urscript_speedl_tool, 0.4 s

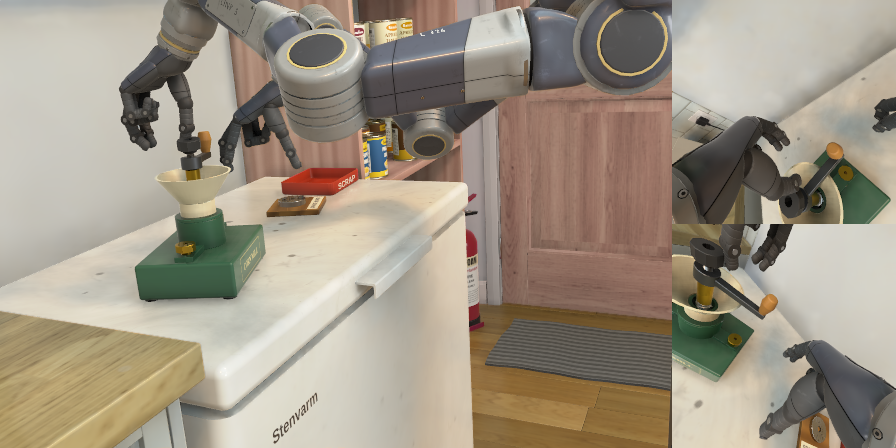R -143 223 1191, 0 100 0, -99 0 16, 96, tips 15 -12 123, 24 105 124, 6 106 125, -10 40 66, -21 39 60. L -263 149 1054, 1 100 0, 93 -1 -37, 46, tips 18 -17 124, 24 -78 126, 6 -77 126, -10 -40 66, -21 -39 59. Base. Camera 1208, -2 27 96, 100 8 0

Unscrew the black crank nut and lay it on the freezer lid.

speedl(in_tool([0.002, 0.000, 0.000, 0.00, 0.00, 0.00]), a=5) # right
rq_move(0) # right
set_thumb([0.000, 0.000, 0.000]) # right
set_index([0.000, 0.000, 0.000]) # right
set_middle([0.000, 0.000, 0.000]) # right
set_ring([0.000, 0.000, 0.000]) # right
set_little([0.000, 0.000, 0.000]) # right
speedl(in_tool([-0.067, 0.071, -0.001, 0.00, 0.00, 0.00]), a=5) # left
rq_move(132) # left
set_thumb([-0.004, 0.000, 0.002]) # left
set_index([0.000, 0.000, 0.000]) # left
set_middle([0.000, 0.000, 0.000]) # left
set_ring([0.000, 0.000, 0.000]) # left
set_little([0.000, 0.000, 0.000]) # left
set_base([0.000, 0.000, 0.000])
